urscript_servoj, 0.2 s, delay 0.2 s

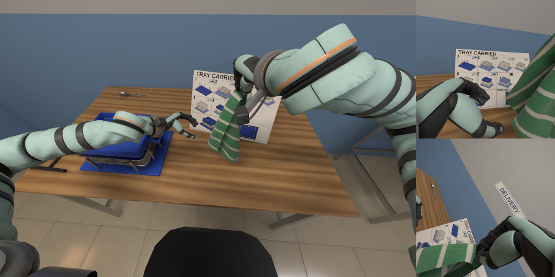R joints 87 49 -45 134 83 -120 100, 458 -48 391, 50 0 -86, 78 42 45, 0, tips 12 27 104, 17 38 104, 3 36 104. L joints 55 70 -52 130 56 -45 115, 462 83 222, 0 -77 -64, -100 0 0, 45, tips 12 -11 104, 18 -68 105, 3 -68 105. Torso joints 242. Base. Head 4 44. Camera 140 7 581, 62 5 -78, 7 -100 -1
servoj([1.5233, 0.8520, -0.7776, 2.3304, 1.4458, -2.0891, 1.7536]) # right
rq_move(255) # right
set_thumb([0.012, 0.027, 0.104]) # right
set_index([0.017, 0.038, 0.104]) # right
set_middle([0.003, 0.036, 0.104]) # right
servoj([0.9562, 1.2151, -0.9126, 2.2629, 0.9796, -0.7862, 2.0091]) # left
rq_move(114) # left
set_thumb([0.012, -0.011, 0.104]) # left
set_index([0.018, -0.068, 0.105]) # left
set_middle([0.003, -0.068, 0.105]) # left
set_torso([0.242])
set_base([0.000, 0.000, 0.0000])
set_head([0.0705, 0.7692])

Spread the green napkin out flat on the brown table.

set_thumb([0.014, 0.047, 0.097]) # right
set_index([0.016, 0.026, 0.098]) # right
set_middle([0.004, 0.032, 0.102]) # right
servoj([0.9189, 1.2000, -0.8919, 2.2780, 0.9304, -0.7901, 2.0512]) # left
rq_move(88) # left
set_thumb([0.012, -0.005, 0.104]) # left
set_index([0.018, -0.074, 0.105]) # left
set_middle([0.003, -0.074, 0.105]) # left
set_base([0.000, 0.000, -0.0001])
set_head([0.0676, 0.7687])
